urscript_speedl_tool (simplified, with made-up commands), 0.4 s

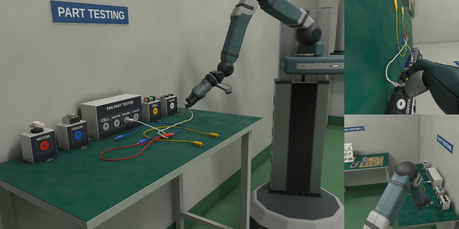R 65 293 1374, -56 75 34, -57 -6 -82, 2, tips 16 34 125, 17 58 126, 7 45 62. Base. Camera 1148, -1 24 97, 100 3 0

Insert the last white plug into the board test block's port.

speedl(in_tool([0.039, -0.004, -0.014, 0.27, 0.82, 0.74]), a=5)
rq_move(255)
set_thumb([0.001, -0.002, 0.001])
set_index([0.000, 0.000, 0.000])
set_middle([0.000, 0.000, 0.000])
set_base([0.000, 0.000, 0.000])
